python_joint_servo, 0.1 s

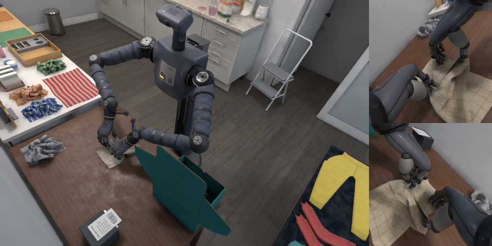R joints 71 35 -100 106 37 -50 68, 506 -34 30, -5 11 -99, 90 43 0, 45, tips 15 16 124, 21 77 125, 4 75 126, -12 75 122, -28 75 109. L joints 61 41 -88 106 42 -49 51, 509 68 26, -6 -11 -99, -88 48 1, 0, tips 9 -48 121, 22 -50 125, 4 -62 123, -13 -52 122, -28 -53 110. Torso joints 705. Base. Camera 868 768 1057, -55 -44 -71, -70 71 11
right.servo_j([1.239, 0.605, -1.747, 1.849, 0.642, -0.865, 1.186])
right.gripper.move(0.045)
right.move_thumb(0.015, 0.016, 0.124)
right.move_index(0.021, 0.077, 0.125)
right.move_middle(0.004, 0.075, 0.126)
right.move_ring(-0.012, 0.075, 0.122)
right.move_little(-0.028, 0.075, 0.109)
left.servo_j([1.072, 0.708, -1.536, 1.845, 0.726, -0.851, 0.888])
left.gripper.move(0.000)
left.move_thumb(0.009, -0.048, 0.121)
left.move_index(0.022, -0.050, 0.125)
left.move_middle(0.004, -0.062, 0.123)
left.move_ring(-0.013, -0.052, 0.122)
left.move_little(-0.028, -0.053, 0.110)
torso.move(0.705)
base.move(0.000, 0.000, 0.000)

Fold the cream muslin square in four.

right.servo_j([1.241, 0.607, -1.747, 1.849, 0.645, -0.864, 1.184])
right.gripper.move(0.043)
right.move_thumb(0.015, 0.018, 0.124)
right.move_index(0.021, 0.076, 0.125)
right.move_middle(0.004, 0.075, 0.125)
right.move_ring(-0.013, 0.076, 0.121)
right.move_little(-0.028, 0.077, 0.109)
left.servo_j([1.071, 0.708, -1.536, 1.844, 0.726, -0.851, 0.888])
left.move_thumb(0.020, -0.078, 0.101)
left.move_index(0.017, -0.025, 0.112)
left.move_middle(0.004, -0.058, 0.121)
left.move_ring(-0.012, -0.051, 0.122)
left.move_little(-0.028, -0.054, 0.110)
